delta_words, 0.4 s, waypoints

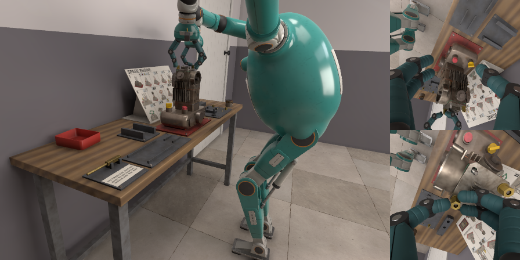R -6 88 1184, 0 100 0, -99 0 -12, 11, tips 0 -15 130, 12 12 129, -12 15 131. L -32 60 930, 0 97 26, -100 0 -1, 63, tips 0 41 145, 12 -39 147, -12 -39 147. Base. Camera 1063, 1 33 94, 100 -4 0

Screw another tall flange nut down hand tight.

R right 4 away 4 ccw 56 open 1t500500500i500502501m500500500 L right 0 open 1t500500500i500499500m500500500 B500500500
